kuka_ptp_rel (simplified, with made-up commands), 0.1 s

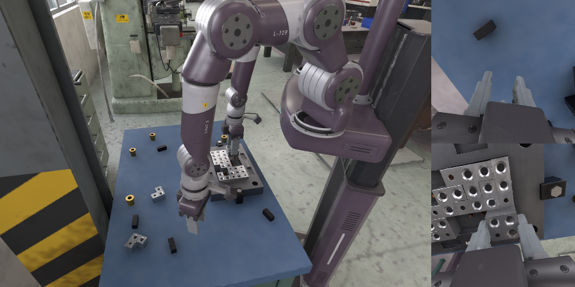R joints -35 21 74 73 0 11 6, 308 -17 69, 0 0 -100, 48 -88 0, 43. L joints 36 35 46 93 1 7 -41, 321 375 87, 0 0 -100, -8 -100 0, 34. Torso joints 830. Base. Camera 165 767 649, 22 -79 -58, -96 -28 2

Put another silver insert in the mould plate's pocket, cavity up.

R: PTP_REL {A1 -0.02, A2 0.51, A3 -0.02, A4 -0.38, A5 0.02, A6 -0.10, A7 0.00}
R: GRIP(33.0)
